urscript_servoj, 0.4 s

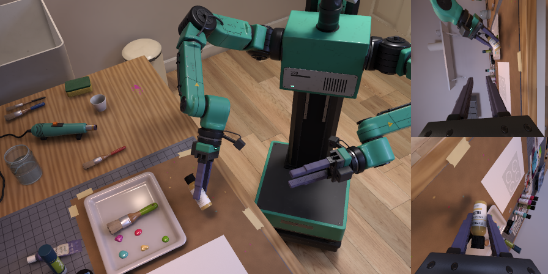R joints -41 136 31 87 -80 39 -49, 611 -248 69, 66 -4 -75, 75 -9 66, 32. L joints 104 54 -110 118 126 13 58, 563 -11 146, 57 -82 0, 0 0 -100, 29. Torso joints 580. Camera 1189 28 934, -65 -27 -72, -30 95 -8
servoj([-0.7155, 2.3806, 0.5418, 1.5206, -1.4014, 0.6740, -0.8469]) # right
rq_move(155) # right
servoj([1.8234, 0.9380, -1.9203, 2.0609, 2.2041, 0.2352, 1.0148]) # left
rq_move(162) # left
set_torso([0.580])

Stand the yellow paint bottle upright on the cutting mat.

servoj([-0.8139, 2.4496, 0.6946, 1.4632, -1.5767, 0.8571, -1.1675]) # right
rq_move(192) # right
servoj([1.8206, 0.9378, -1.9195, 2.0607, 2.2016, 0.2359, 1.0151]) # left
